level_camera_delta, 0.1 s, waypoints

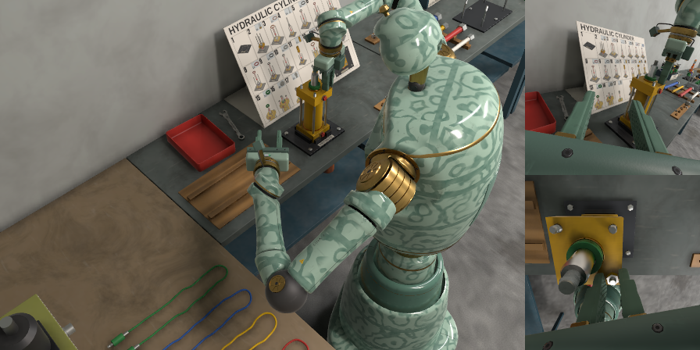R 166 1061 1366, 0 100 0, 56 0 83, 17. L -18 1036 1113, 5 3 100, 100 0 -5, 44. Base. Camera 1271, -3 73 68, 100 4 0

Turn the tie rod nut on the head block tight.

R500500501500501500483 L499500500500500500500 B500500500
